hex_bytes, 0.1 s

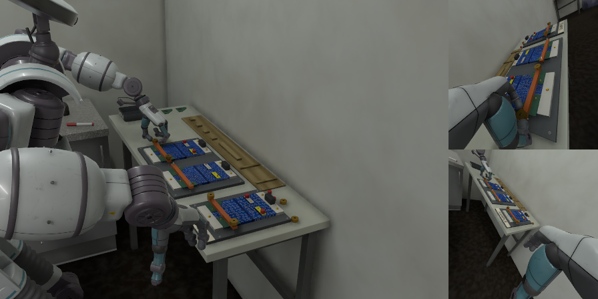R -88 630 791, 0 100 1, 51 -1 86, 119, tips 21 -14 152, 30 130 154, 6 130 155. L -278 802 1780, -2 100 0, -92 -2 40, 14, tips 24 -34 133, 26 -83 135, 9 -54 93. Base. Camera 824, 1 42 91, 100 -2 0

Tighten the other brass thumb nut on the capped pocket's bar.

8008008008008008000008008008008008008008008008008008008008047FA6DFE17800800800800800800800800800800800800
